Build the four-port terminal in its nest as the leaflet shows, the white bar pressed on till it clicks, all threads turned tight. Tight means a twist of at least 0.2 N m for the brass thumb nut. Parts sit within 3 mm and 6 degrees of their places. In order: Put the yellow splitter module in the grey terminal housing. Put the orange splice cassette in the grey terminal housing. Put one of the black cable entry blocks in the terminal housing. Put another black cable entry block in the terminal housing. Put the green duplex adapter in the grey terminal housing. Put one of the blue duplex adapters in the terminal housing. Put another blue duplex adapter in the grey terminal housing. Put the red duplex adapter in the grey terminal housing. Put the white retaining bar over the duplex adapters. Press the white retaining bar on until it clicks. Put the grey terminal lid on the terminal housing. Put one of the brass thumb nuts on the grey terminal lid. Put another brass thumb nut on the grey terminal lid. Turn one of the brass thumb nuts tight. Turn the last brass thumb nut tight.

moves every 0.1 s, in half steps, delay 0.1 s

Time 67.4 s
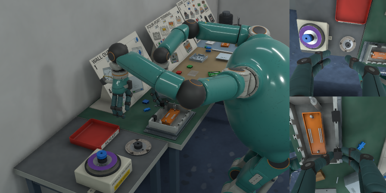C530 R509719620500600500413500549016t500483645i512516646m488516646e546656684 L470683545500600500542500591036t500527646i512474647m488474647e528643502

R500508502
R502508504
R502506502
R500508500
R500510498500498500500
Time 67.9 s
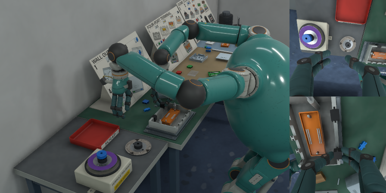C530 R509721621500600500413500549016t500483645i512516646m488516646e546657685 L470683545500600500542500591036t500527646i512474647m488474647e528643502

R500510498500496500500
R500510498
R500510500500498500500
R500510500
R500510500500498500500
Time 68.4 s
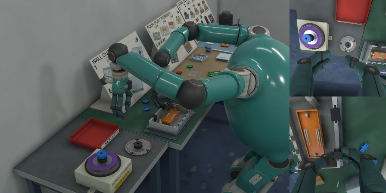C530 R509723621500600500412500548016t500483645i512516646m488516646e546659684 L470683545500600500542500591036t500527646i512474647m488474647e528643502

R500510500
R500510500
R500508500
hold
R500504500
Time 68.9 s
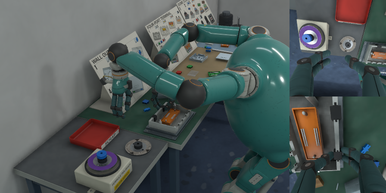C530 R509726621500600500412500547016t500483645i512516646m488516646e546660684 L470683545500600500542500591036t500527646i512474647m488474647e528643502

hold
hold
R500500500
hold
hold
hold
R500500500
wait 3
Rt500505498i500495498m500496498
Rt500502500i500499500m500499500
Rt500499500i500501500m500501500
Rt500498500i500502500m500502500
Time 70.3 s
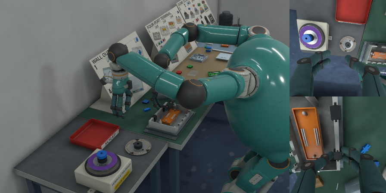C530 R509726621500600500412500547016t500483645i512516646m488516646e546660684 L470683545500600500542500591036t500527646i512474647m488474647e528643502

Rt500497500i500504500m500504500
Rt500495500i500505500m500505500
Rt500494500i500506500m500506500
hold
hold
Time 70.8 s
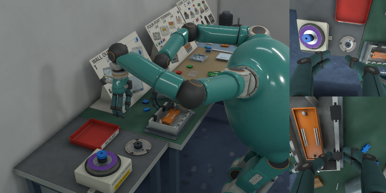C530 R509726621500600500412500547028t500477645i512522647m488522646e546660684 L470683545500600500542500591036t500527646i512474647m488474647e528643502

hold
R500496500
R500480500
R500460502
R506444513
R512440531500502500500
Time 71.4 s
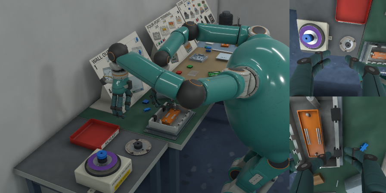C530 R509721621500600500412500547032t500475645i512524647m488524646e546658685 L470683545500600500542500591036t500527646i512474647m488474647e528643502

R522456564500504500500
R532478591500504498500e531482587
R536492606500504498500
R538498610500504500500
R540500612500504498500
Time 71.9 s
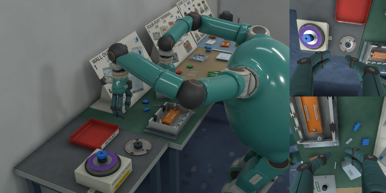C530 R515711640500600500413500549032t500475645i512524647m488524646e553652704 L470683545500600500542500591036t500527646i512474647m488474647e528643502

R540500612500504498500
R538500612500504498500e573496585
R538500612502506500500e578492577
R540500612502506500500e584496570
R540500612500504498500e589502565
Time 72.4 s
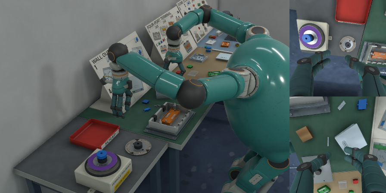C530 R526711671499600500415500553032t500475645i512524647m488524646e573651729 L470683545500600500542500591036t500527646i512474647m488474647e528643502

R538500612500504498500e592500557
R538502612502504498500e593500549
R538498612502504500500e594494538
R538500612502504500500e593492531
R540502612500506500500
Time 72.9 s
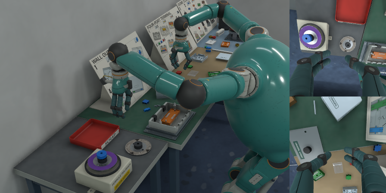C530 R539711705500600500418500557032t500475645i512524647m488524646e604651746 L470683545500600500542500591036t500527646i512474647m488474647e528643502

R538500612500506500500
R538500612
R538502608502504500500
R535508600502506500500
R531518587
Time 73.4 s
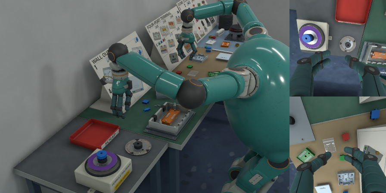C530 R549712735500600500420500560032t500475645i512524647m488524646e624650748 L470683545500600500542500591036t500527646i512474647m488474647e528643502

R522540560502502500500
R512556535502502500500
R506558513
R500550502
R500536498500500500500
